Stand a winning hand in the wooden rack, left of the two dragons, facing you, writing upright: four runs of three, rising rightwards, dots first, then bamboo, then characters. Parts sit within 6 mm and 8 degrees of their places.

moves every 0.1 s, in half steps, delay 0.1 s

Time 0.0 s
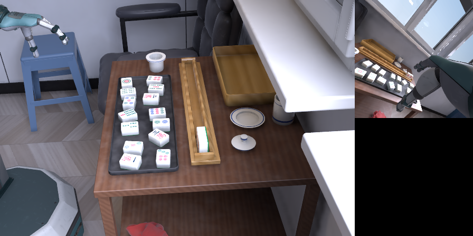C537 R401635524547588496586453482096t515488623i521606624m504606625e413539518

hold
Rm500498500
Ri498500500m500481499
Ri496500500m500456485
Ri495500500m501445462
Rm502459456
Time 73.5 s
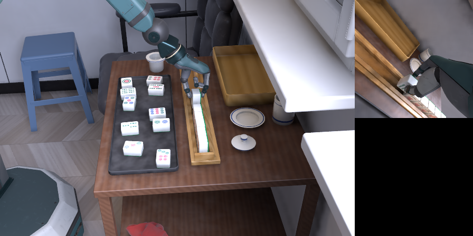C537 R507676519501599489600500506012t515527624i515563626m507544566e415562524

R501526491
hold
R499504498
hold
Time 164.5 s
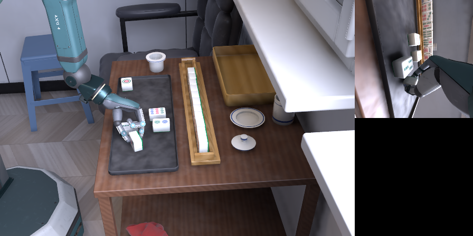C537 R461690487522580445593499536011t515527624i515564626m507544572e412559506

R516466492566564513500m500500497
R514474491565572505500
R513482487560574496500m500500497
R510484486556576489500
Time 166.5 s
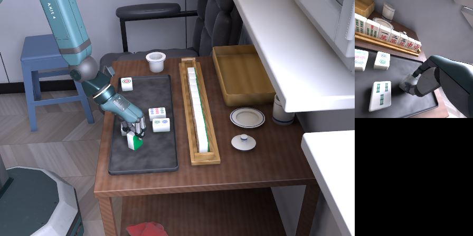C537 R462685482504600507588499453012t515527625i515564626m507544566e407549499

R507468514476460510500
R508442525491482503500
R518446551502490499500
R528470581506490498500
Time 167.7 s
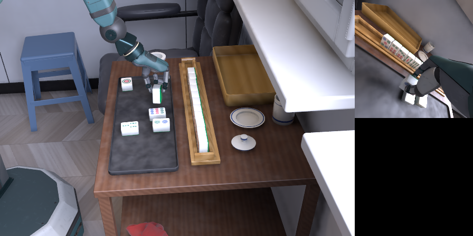C537 R478675530500600502600500495012t515527625i515564626m507544566e411543527

R538500616508488499500
R538500616506488500500
R539498618508490499500
R538498616508490499500
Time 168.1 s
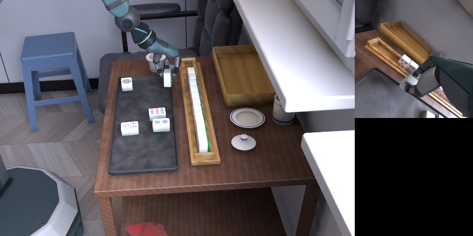C537 R486675554499600506600500503011t516527624i515564625m507544566e412547539

R542500608508492499500
R548500591506494500500
R566498556
R575498521504502499500
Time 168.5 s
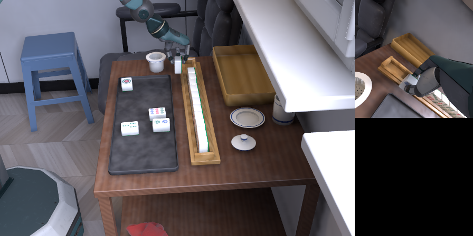C537 R495675575498599511600501508011t516527624i515564625m507544566e412554549

R552498503
R521500499
hold
hold
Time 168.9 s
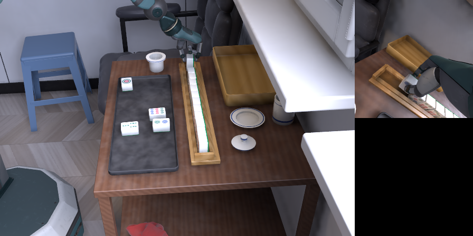C537 R504675576499599512600500507011t516527624i515564625m507544566e413563550

hold
R499498498t499507499
R499498498500500500500
hold
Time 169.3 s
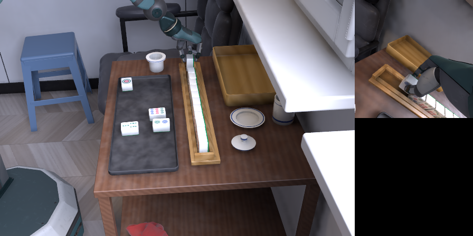C537 R504675576499599512600500507011t516527625i515564625m507544566e413563550

hold
hold
R501512496
R501524489498500501500
R502528489
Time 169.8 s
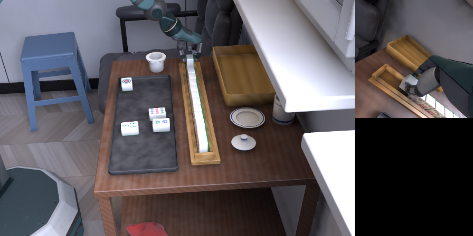C537 R504676576499599512600500507011t515527625i515564625m507544566e414564549

R501524491
R500518494499500498500
R498516494
hold
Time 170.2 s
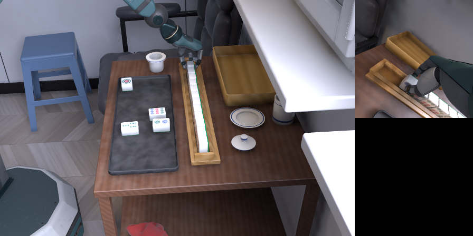C537 R504681574499599511600500507011t515527625i515564625m507544566e414568549

hold
hold
Rt501507498i500494499
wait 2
R502502499t501504499i501497499
R501504497t500500501i501500500
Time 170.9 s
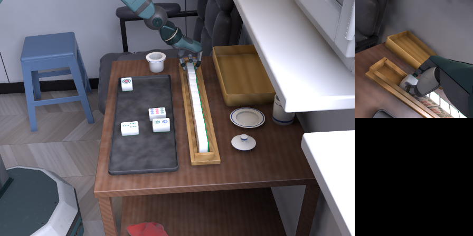C537 R504682573500599511600500507011t515527624i515564626m507544566e414569549

Rt500498500i500502500
Rt500496500i500504500
Rt500490499i500511499m500500502
Rt500482500i500520500
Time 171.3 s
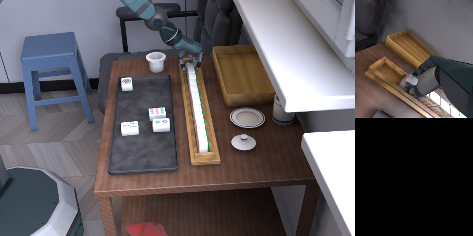C537 R504683573499599511600500507015t515525625i515566626m507544566e414570548

Rt500485500i500516500m500500506
Rt500491500
Rm499500505
hold
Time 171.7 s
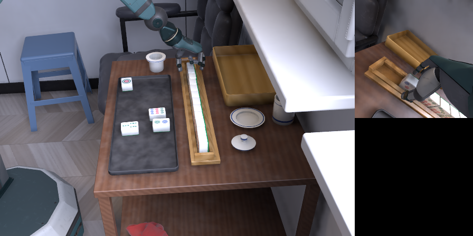C537 R504683573499599511600500507040t515509625i515585626m507544572e414570548

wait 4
R500498500t500501500
hold
R499486496
R496462489498500501500
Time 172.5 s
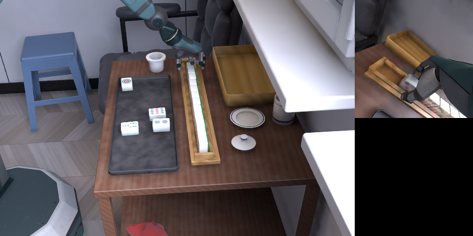C537 R504682573499599511600500507041t515508625i515585625m506544574e414569548

R490452470496500499500
R479466444494500500500
R468486420490500501500
R465496406489500499500
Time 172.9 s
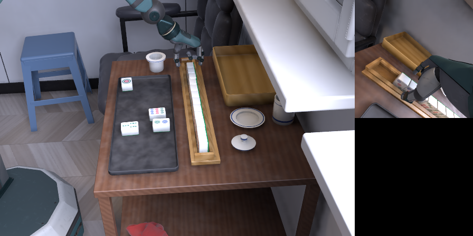C537 R502675567500600508600499507041t516509625i516585625m506544574e414559546

R464498400487500500500
R463500399487500500500
R464502400487500500500
R464506400487500500500
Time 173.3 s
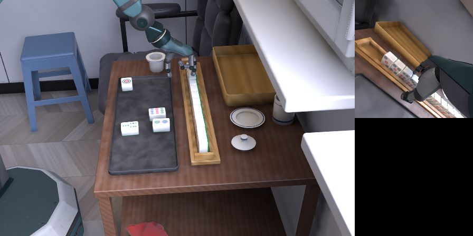C537 R495674547500600500600499507041t515509625i516585625m506544574e414551537

R465512404489502499500
R465518406490502501500
R467524410490502501500
R467528412489502499500
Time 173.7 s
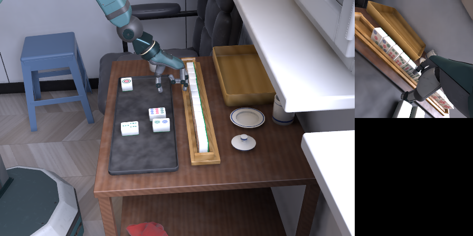C537 R488677527501600492600500506041t515509625i516585625m506544574e413549527

R467530412489502499500
R470528413489502499500
R476522432492502501500
R485512463
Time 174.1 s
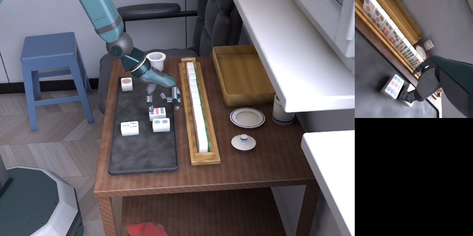C537 R482682509501599485600500505041t515509625i516585625m506544574e413552518

hold
hold
hold
hold
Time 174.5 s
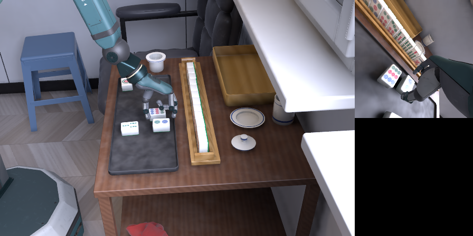C537 R480684505500599483600500504041t515509625i516585625m506544574e413552516

hold
hold
hold
R502520499
R502538499
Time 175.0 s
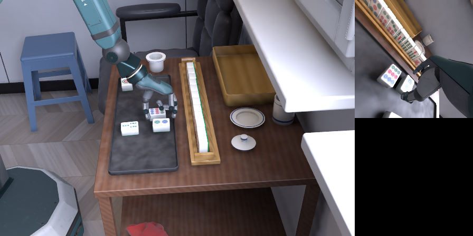C537 R480684504500599483600500504041t515509625i516585625m506544574e413552515

R500532500
hold
hold
hold
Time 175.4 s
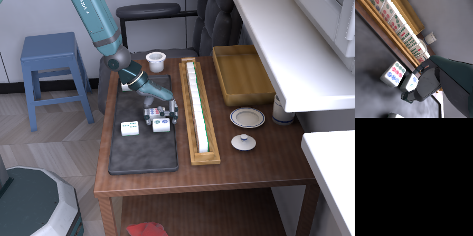C537 R480689504500599483600500504041t515509625i515585625m506544574e414557515

Rt500504500i500495500
hold
R500500500i499500500
Rt500503500i500501500
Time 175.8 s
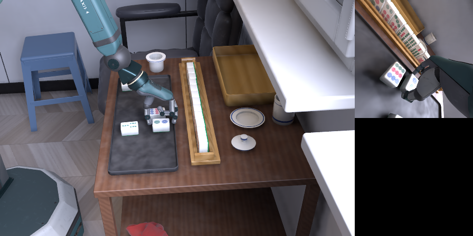C537 R480689504501599483600500504037t516511625i515584625m506544574e414557515

Rt500503500i500501500
Rt500503500
Rt500504500
hold
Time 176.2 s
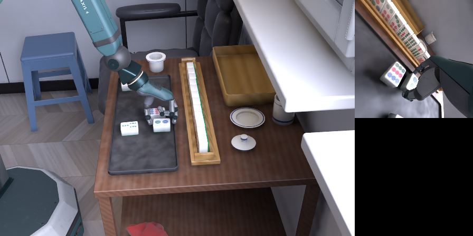C537 R480689504500599483600500504035t515514625i515585625m506544574e414557515

Rt500503500
Rt500503500
Rt500503500
Rt500503500
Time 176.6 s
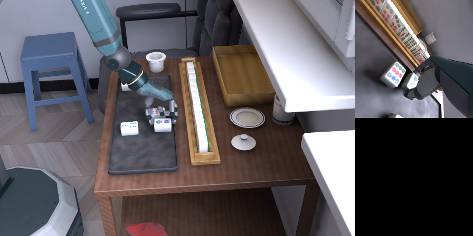C537 R480689504500599483600500504031t515518625i515585625m506544574e414557515

Rt500503500
Rt500503500
Rt500501499i500497500
Rt500504499i500494500m500500497
hold
R496494495m500500497
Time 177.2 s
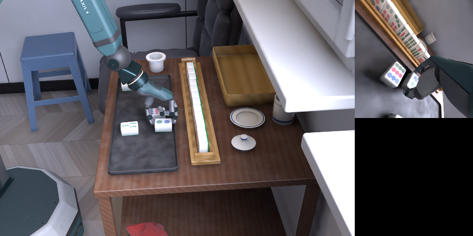C537 R480689504500599483600500504029t516520624i515584625m506544572e414557515

R492490490499500498500m501500497
R487496481496498499500m501500497
R484504478487490498500t500504500m500500497
R485508486471468495500m500500497
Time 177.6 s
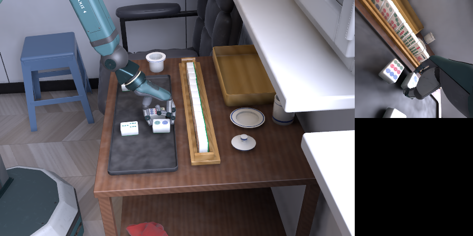C537 R478688502501598481600500505029t516520624i515583626m507544569e413556514

R487510500452448491500
R488510508442440484500
R488506508447450482500
R497492499490490497500
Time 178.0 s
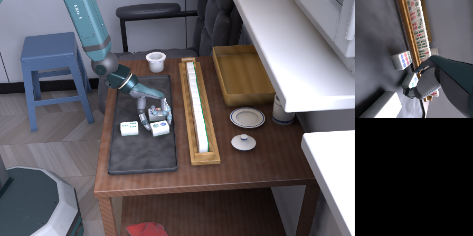C537 R476690501521586453592499540029t515520625i515583625m507544566e414558515

R508476493536536513500
R513472489561564517500t500505499i501495500
R511480488563574512500
R509486489561576504500
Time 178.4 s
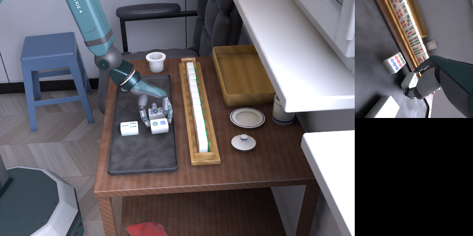C537 R477686500505596472599499515028t515520624i515583626m507544566e413555514

R504490488558578495500
R501494485554580485500
R497498484554578479500
R493504486551576470500
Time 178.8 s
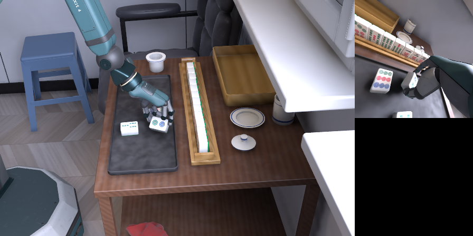C537 R478685499506599512591499460028t515520624i516583626m507544566e412553511

R489508487550572460500
R484516491550566449500
R482518491547556446500
R480520490531536462500
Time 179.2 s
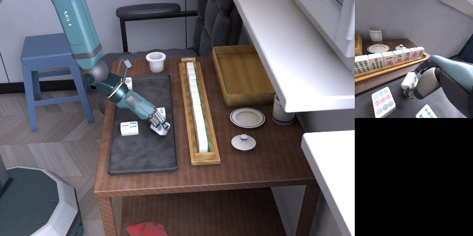C537 R477686498546582534561499420028t515520624i516583626m507544566e412558507

R482516489512516481500
R489510493
hold
hold
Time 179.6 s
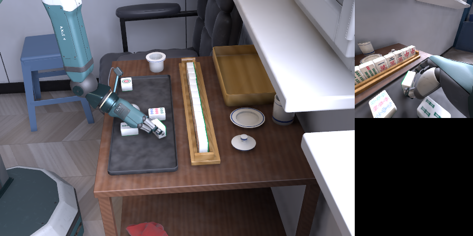C537 R475688496560572535551500414028t515520624i516583626m507544566e412566506

hold
Rt500502500i499497500
R500500500t499500500i500500501
Rt500498500i500502500
Rt500496500i501504500
Rt500496500
R500494500501500502500t500492500i500502500m500500502
R502474499496496508500i499497500m500500505
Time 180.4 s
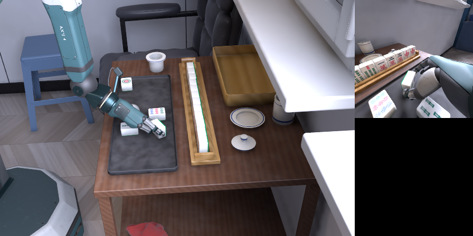C537 R475688496559572535551500414035t516516624i516587626m507544566e412566506

R504454501491488516500t500495500m500500506
R506458504477474531500m500500505
R509472507466456543500
R512486511457442547500m500500502
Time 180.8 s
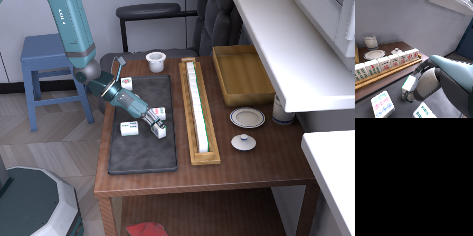C537 R475682496543584533562499421039t516510624i515584626m507544573e411556506

R511492513452432544500
R510496516449426535500
R508496516448422526500
R504498518447420518500
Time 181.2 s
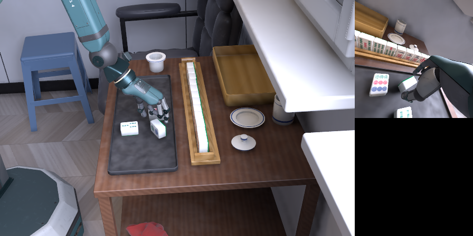C537 R476681498506599510592499460039t516510624i515584626m507544574e410549509

R500500519444420511500
R498502520441422501500
R496504520439424494500
R491506518435430484500
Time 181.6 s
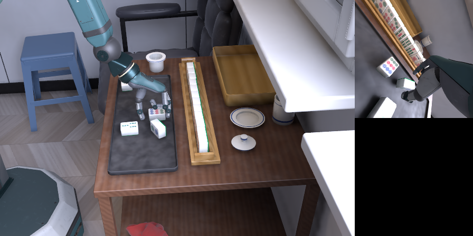C537 R476681500506596471599499517039t516510624i515584626m507544574e411548513

R491506516437438477500
R493504509458462483500
R497502503482486491500
hold
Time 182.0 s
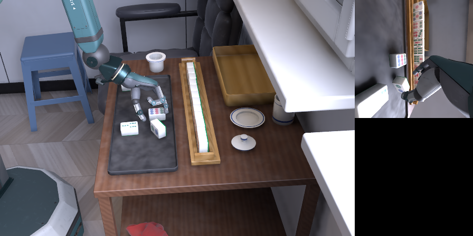C537 R475681502532578446586500551039t516510624i515584626m507544574e413552517

hold
R501506497498500501500t500505500i500496500
R502514493497498499500t500511500i500490500
R502524493i500490500
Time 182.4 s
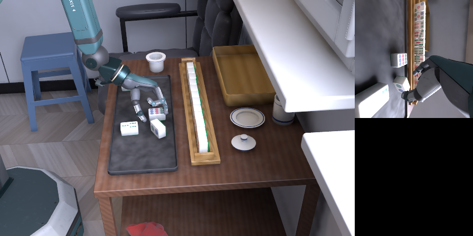C537 R475682502532577445586500551035t516512624i515582626m507544574e413553517

R501530497499500498500t500502500i500498500
R500534500t500505499i500495499m500500497
R500534500t500499500m499500500
R500522500t500503500i501492499m500500499
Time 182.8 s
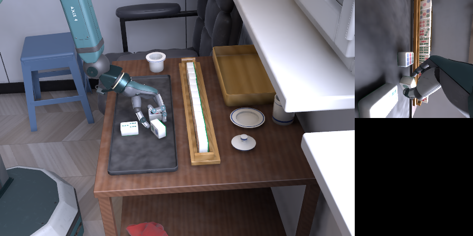C537 R476688501533576445586500551023t516520624i515574625m506544573e414559516

Rt499500500i500499500m500500502
Ri500502500
hold
Rt500504500i499496500
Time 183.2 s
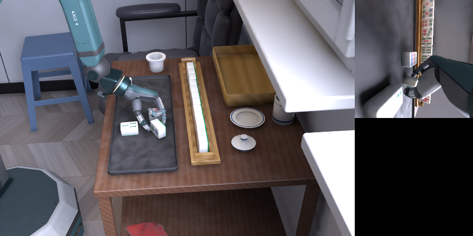C537 R475690501533576445586500551022t515521624i516572625m506544574e414562516

Ri499496500
Rt500504500i500496500
Rt500504500i500496500
Rt500504500i500496500
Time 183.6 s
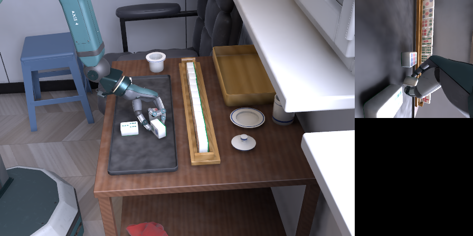C537 R475690501533576445586500551016t515525624i515568625m506544574e414562516

Ri500496500
Rt500504500i500495500
Rt500501500i500498500
Rt500504499i501495499m500500497
hold
R502498499505504502500t501507499i501494499m500500497
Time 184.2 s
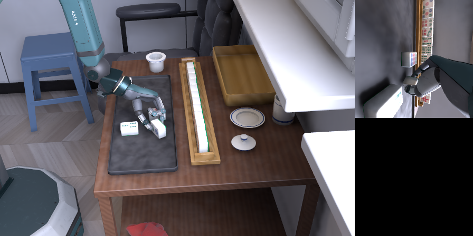C537 R475690501533576445586500551012t515527624i515565626m506544573e414562516

R508484499528522514500t500507499m500500497
R514468497552546522500m500500497
R518464496565562522500t500506499m500500497
R516472492565570516500
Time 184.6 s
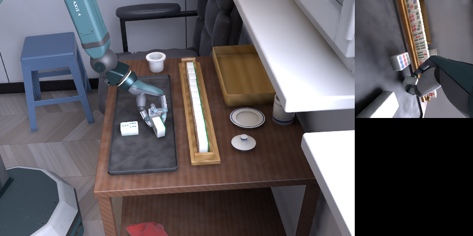C537 R477687501514591460595499531011t515528625i515565626m506544569e413556515

R513480489561576506500m500500498
R513484487558578497500
R508490487555578487500
R505494484553578482500
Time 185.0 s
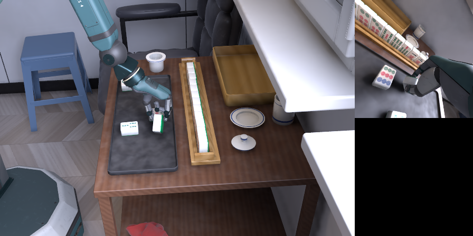C537 R479683501501600500597500477011t515528625i515565626m507544567e412552513

R499498484552576472500
R494502483551572463500
R488510483546566456500
R484514484542554456500
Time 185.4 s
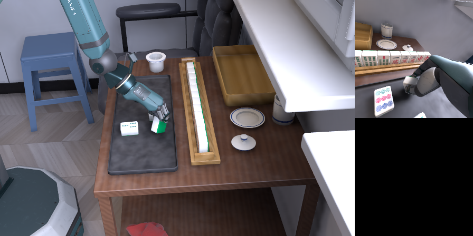C537 R480683499530591530572499431011t515528625i515565626m507544567e411553509

R481516488526534470500
R483516489507512491500
R495508493482480521500
R506500500460452543500
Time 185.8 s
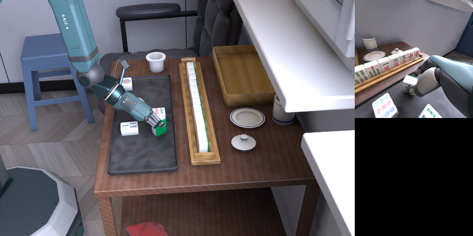C537 R477685497549580534558500418011t516528625i516565626m507544567e412560507

R512494504449434549500
R511496507447426544500
R507496508446422533500
R506494511448424522500
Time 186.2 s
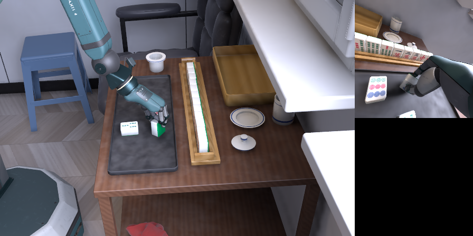C537 R478685497508599514589499454011t516528625i515565626m507544567e411554508

R505468515468450511500
R505444521489478504500
R507446546501492502500
R513470576506492500500
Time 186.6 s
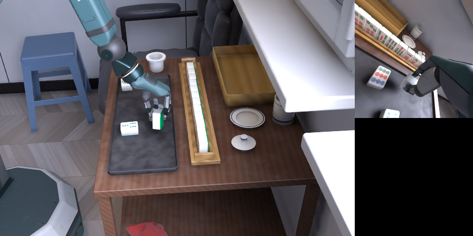C537 R478677499500600496599500483011t515528625i515565626m507544567e411548511

R519488597506490500500
R520496607508490499500
R520498612508490499500
R520500612508490499500
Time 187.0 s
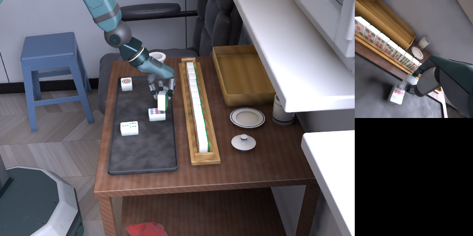C537 R482675519500600500599500490011t515528625i515565626m507544567e411544521

R520500612508488499500
R520500614508490499500t501506499i500494498
R520500614508490499500
R520500612508490499500
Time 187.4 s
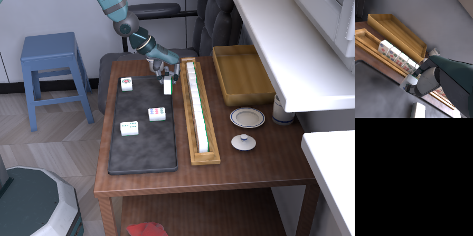C537 R486675542500600506600500497011t515528625i515565626m507544567e412546533

R520498612508490499500
R520498612508490499500
R520500612508490499500
R519500610508492499500
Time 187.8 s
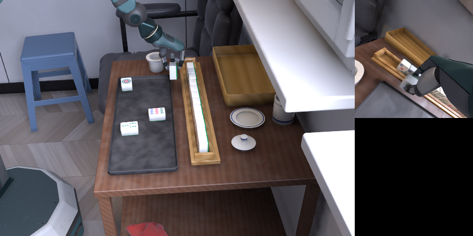C537 R490675565499599510600500504011t515528625i515565625m507544567e412550544

R525498602508494499500
R534498586506496500500
R554500551
R567500517502502499500
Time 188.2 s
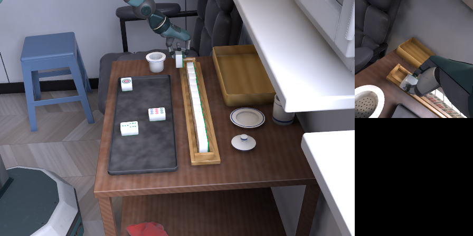C537 R496675585498599515600501509011t515528625i515565625m507544567e412557553

R550498498502504499500
R520498497
hold
hold
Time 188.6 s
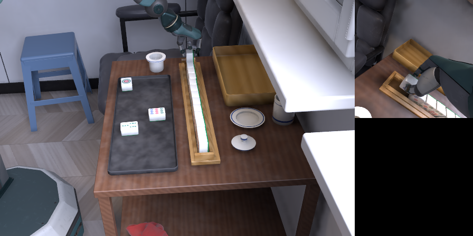C537 R504675585498599516600501507011t515528625i515565625m507544567e413565554

hold
hold
hold
R497510492499500498500
R496522489497498499500
